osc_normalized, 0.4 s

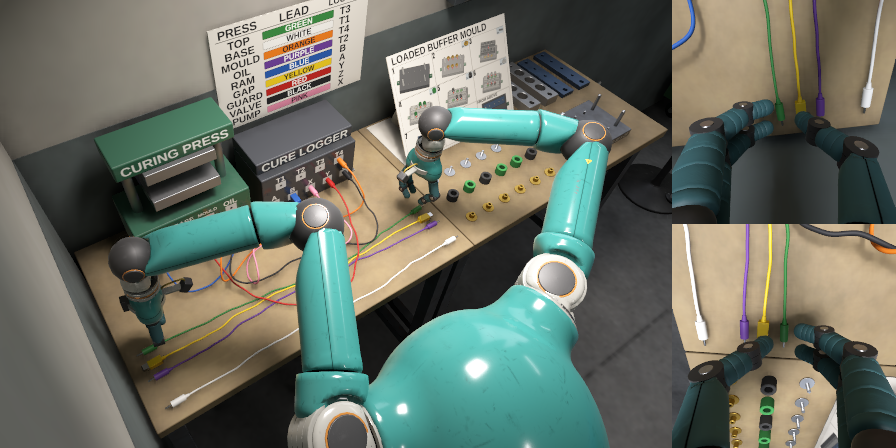R 493 -290 80, 4 -2 -100, 99 17 3, 20, tips 0 -19 145, 12 18 147, -12 18 146. L 487 370 84, 2 5 -100, -98 19 -1, 20, tips 0 19 146, 12 -18 146, -12 -18 146. Base. Camera -78 385 1025, 50 -38 -78, -56 -83 5

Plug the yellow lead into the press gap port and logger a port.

[-0.130, -0.080, -0.169, 0.003, 0.002, -0.251, 0.68, 0.000, 0.000, 0.000, 0.000, 0.000, 0.000, 0.000, 0.000, 0.000, -0.101, 0.123, -0.180, -0.004, -0.002, 0.238, 0.67, 0.000, 0.000, 0.000, 0.000, 0.000, 0.000, 0.000, 0.000, 0.000, 0.000, 0.000, 0.000]
